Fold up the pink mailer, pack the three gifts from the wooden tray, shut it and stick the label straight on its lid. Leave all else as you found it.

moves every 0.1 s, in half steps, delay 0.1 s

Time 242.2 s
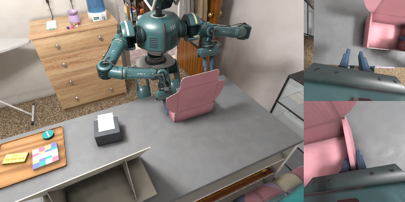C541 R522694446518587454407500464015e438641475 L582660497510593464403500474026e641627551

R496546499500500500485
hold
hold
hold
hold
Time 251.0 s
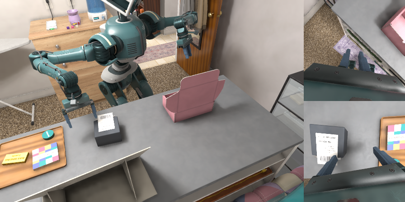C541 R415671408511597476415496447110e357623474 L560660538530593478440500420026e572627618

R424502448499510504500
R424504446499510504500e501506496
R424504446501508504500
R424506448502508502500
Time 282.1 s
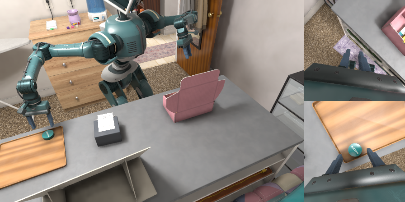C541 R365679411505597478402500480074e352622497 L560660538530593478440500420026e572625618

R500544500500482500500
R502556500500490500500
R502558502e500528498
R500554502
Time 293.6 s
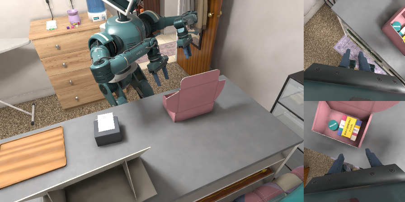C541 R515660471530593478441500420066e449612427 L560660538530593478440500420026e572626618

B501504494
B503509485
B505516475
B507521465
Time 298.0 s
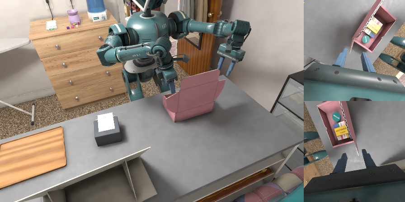C541 R522637426519598511534504406046e451609457 L588637455482598490436496577043e600613530

R500498500
hold
L500502498
hold
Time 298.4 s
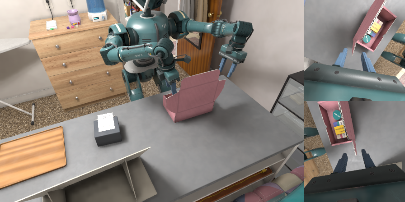C541 R522637425518598511538504407043e453609458 L589637454482598491439496579043e598612528

hold
hold
R502530500500500500495 L498530502500500500494
R504560501e485526494 L498560502e522530513
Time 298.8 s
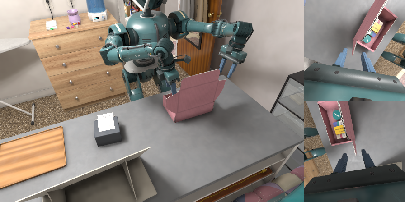C541 R522637425518598511537503407043e453609458 L588638453482598491439496579043e598612528

R506576499500500500495e487532493 L500574502
R504568501e487528495 L499566504498500500495
R502544502500500500497e493522496 L497544503
L498516500500500500500
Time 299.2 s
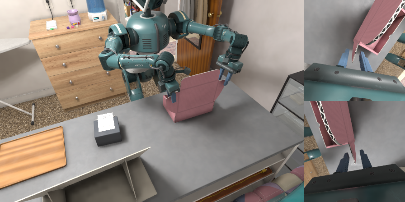C541 R523652425518598511537504407030e451615456 L588652454483598490439497579032e602619531

L500500500
R500498500500500498495 L500500500500500500495
hold
R500500500500500500495 L500500500500500500495
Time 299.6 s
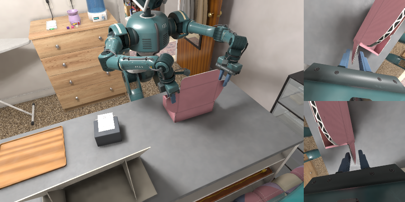C541 R523652425518598511537503407025e450616456 L588653454482598490439497579027e603621531

hold
R500500500500500500495 L502500500500500500495
hold
R500500500500500500495 L500500500500500500495
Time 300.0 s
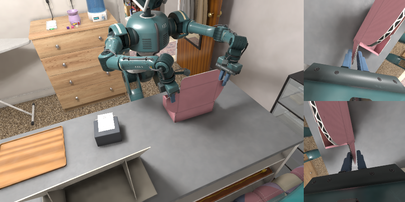C541 R523652425518598511537503407015e450616456 L588653454483598490439497579017e603621531

hold
R500500500500500500497 L500500500500500500497
hold
R500500500500500500497 L500500500500500500497
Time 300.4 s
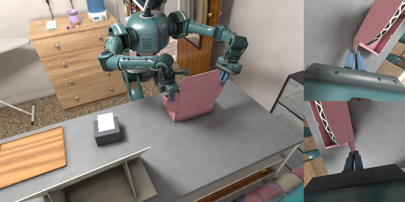C541 R523652425518598511537503407005e450616456 L588653454482598490439497579007e603621531

hold
hold
hold
R500500500500502500500 L498500500500498500497
R501500506498516500504 L495500503498488500500
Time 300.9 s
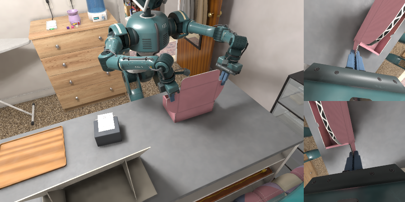C541 R523652425518598511537503407002e450616456 L588653454483598490439497579003e603621531

R499500512496530499500 L492500508496476499500
R498500518496538499500 L489500512496470499504
R500500518496540499500 L488500509496468499500
R500500518496540499500 L488500509496468499500
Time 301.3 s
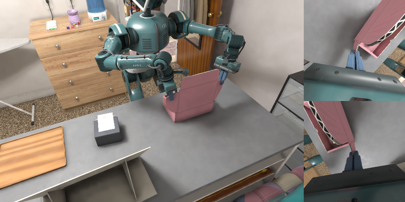C541 R522652427520598505520501402002e446616456 L587653455485598486428499569002e606622534

R500502518497538497500 L488500509496470499500
R502502519497538497500e479490503 L486502509494470501500
R502502519495540497500 L485502511494468501500
R504502519495540497500 L484502509494468501500
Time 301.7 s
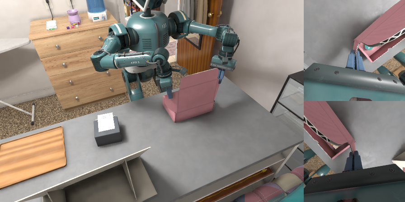C541 R522652431522597496492498400002e441616456 L585653458491597480414502550002e609623538

R504502519495538495500 L484502509494470501500
R504504519495538495500 L484502509492470500500
R506504520493538494500 L484504509492470500500e509500512
R506504520494538492500 L484504509491470502500e508498510
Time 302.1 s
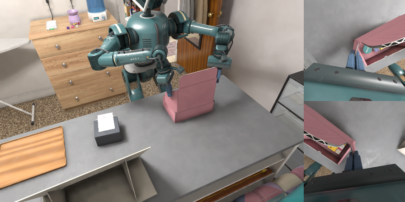C541 R522653435522596486464495407002e437615457 L583654460497596473404505528002e611624541

R508504520494538492500 L484504509489470502500e508502510
R508504520494538492500 L482504508489470502500e506506508
R508504518494536492500 L482504508489472502500e505506505
R510506519494536490500 L482506506489472504500e503506503
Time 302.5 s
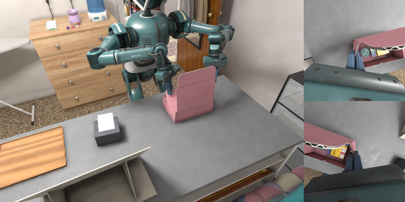C541 R523654439522594474439493421002e437613457 L580654462504594466400506505002e613624543

R510506519494536490500 L482506506489472504500e503506503
R510506519494536490500 L482506506489472504500e502504500
R510506519494536488500 L482506506487472503500
R512506517492536488500 L482506506487472505500
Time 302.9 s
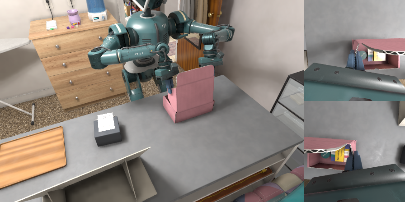C541 R524655442520591464419495441002e438613457 L577655463511591461402504483002e613625544

R512506517492534488500 L483506504487472505500
R512508517493534486500 L483508504487472505500
R511508517493532486500 L481508504487474505500
R508510518489526485500e520496501 L482510508483480502500
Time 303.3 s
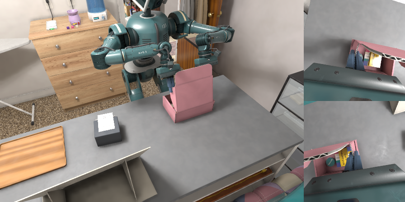C541 R525656445518587455406501465002e442614457 L575657465518587455408499461002e613627544

R506514520481520485500e516500500 L483516512478484499500
R503522523473510485500e515506499 L484522517470492495500
R499526524468502488500e511516496 L485526521467500490500
R496530526465496490500e513518497 L487530522466506486500
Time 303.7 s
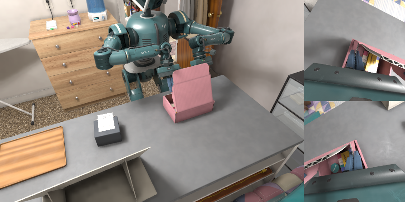C541 R526659448519578441402508480002e445614456 L573660467526578444414493450002e614631546

R495530523464492494500e519518498 L489532522467510484500
R493530521464488498500e521518499 L489532520470514481500
R494528517467486501500e519518498 L492530519476514480500
R497518512479490501500e516508500 L491520510487512487500
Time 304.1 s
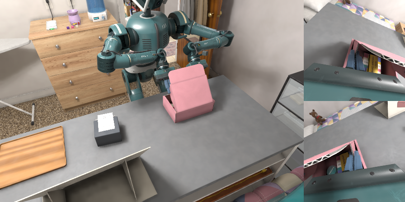C541 R524665453526559423404508474002e447618456 L572666471532558425411492456002e617638553

Re510504500
L494504501500504500500
hold
hold
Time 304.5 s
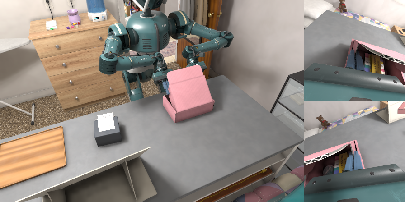C541 R523667454529551419405506470002e449620456 L571668473533551420409495459002e618640555

R504500501502498502490 L496502499502506498514
L497498503503506495522
R504500501 L492474527
L486450550502504498520e508468510
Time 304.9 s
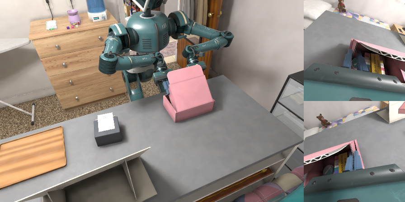C541 R523667454529552420405505469002e448620456 L571667474532551420408497461019e618640555

L499458547509514498500
L520484531518524494514
L531498526522530493500
L531500528524532493514
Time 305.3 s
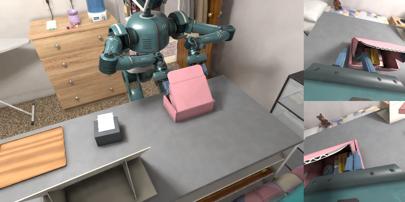C541 R523667454529552420405505469002e449620456 L572661482524557422404503473047e622633563

R500502500 L528500531524532493500
L525500533522530495511
L522500528522530495500
L520498519522530493507
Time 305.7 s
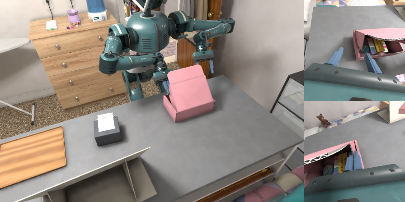C541 R523667454529552419405505469002e449620456 L577661489509569428401509496066e626627580

L514498509522532493500
L510498502524532493505
L503498495524530493500
L498496489522530493504
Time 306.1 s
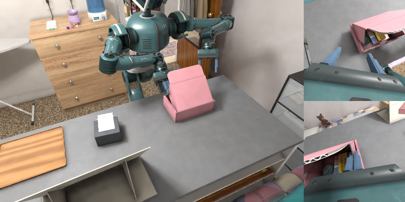C541 R523667454529552419405505469002e449620456 L580660491498580440403513521078e626624585

L495496487522532493500
L495496485522532493504
L495496485522530493500
L495496485522530493505e489480448
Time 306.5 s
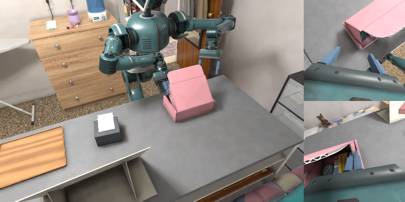C541 R523667454529552419405505469002e449620456 L579659488490589456411512544086e625622576

L495496485522530493500
L497496485522530493504
L497496485522530495500
L497494485522530493515
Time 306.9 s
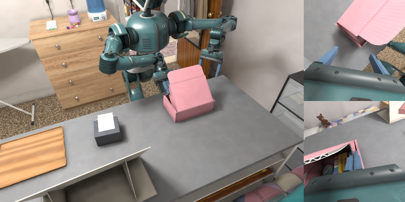C541 R523667454529552419405505469002e449620456 L578658485486596474424507565095e623619565

L497492485522530493500
L499492485522530493500
L499494485522530493500
L499494485522532493500
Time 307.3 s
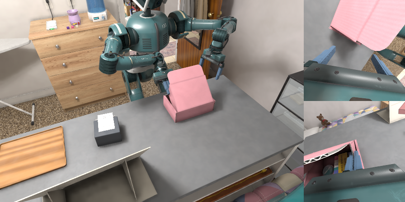C541 R523667454529552419405505469002e449620456 L578656482487599493441498580110e618616554

L499494485522532493500
L495494485522528495500
L477496482517522496500
L455500480512518494500
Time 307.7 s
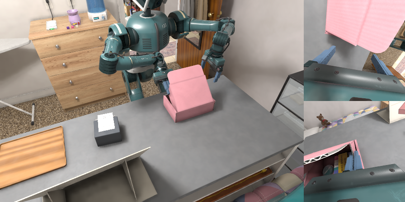C541 R523667454529552419405505469002e449620456 L577655479491599512459486590110e611614542

L427506477e454490450
L405512474502502498500e448492449
L397514474
L403516478
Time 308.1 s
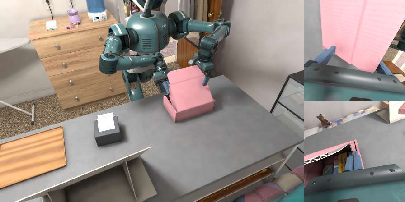C541 R523667454529552419405505469002e449620456 L560656474494598516464483592110e601612531

L437510488
R500502498500500500514 L476504497
R497502495500498502500
R491496496499494504517
